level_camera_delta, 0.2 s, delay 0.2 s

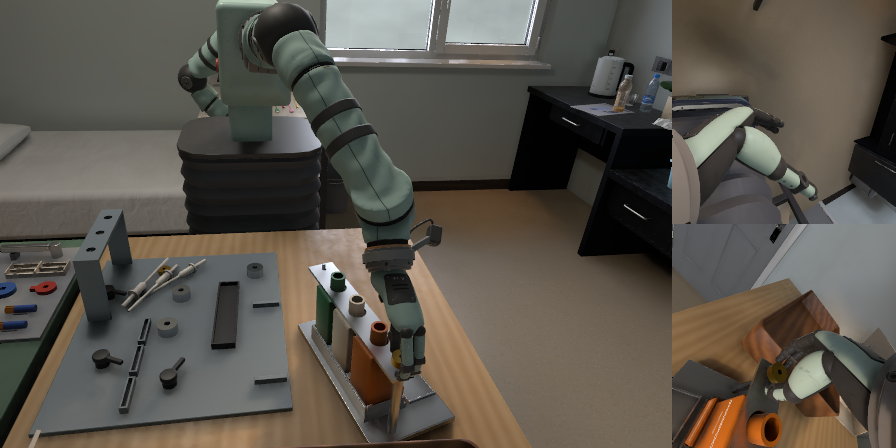R 101 441 463, -1 100 -2, 18 -2 -98, 31, tips 13 17 105, 20 61 105, 5 61 105. L -78 657 1530, 90 10 -43, -3 -96 -27, 81, tips 13 10 103, 18 -89 104, 3 -90 105. Base. Camera 1469, 2 47 88, 100 -4 0

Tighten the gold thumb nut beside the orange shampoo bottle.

R486500497502499499499t500500500i500500500m500501500 L500500500 B500500500
